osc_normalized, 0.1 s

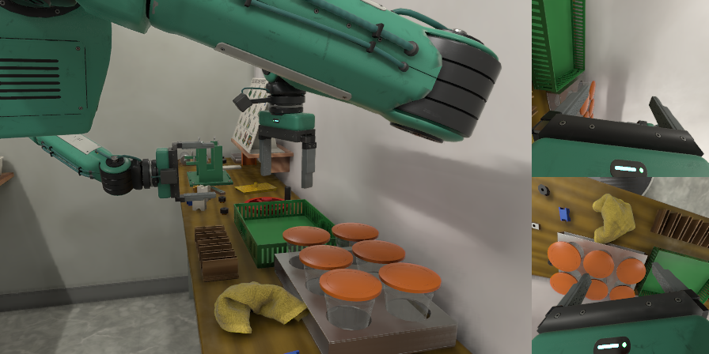R 477 -12 263, 1 1 -100, -15 99 1, 110. L 420 231 230, 95 -30 1, -1 0 100, 110. Base. Camera 45 -685 452, 49 84 -23, 87 -50 0

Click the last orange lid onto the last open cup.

[0.000, 0.000, 0.000, 0.000, 0.000, 0.000, -1.00, 0.000, 0.000, 0.000, 0.000, 0.000, 0.000, -0.99, 0.000, 0.000, 0.000]
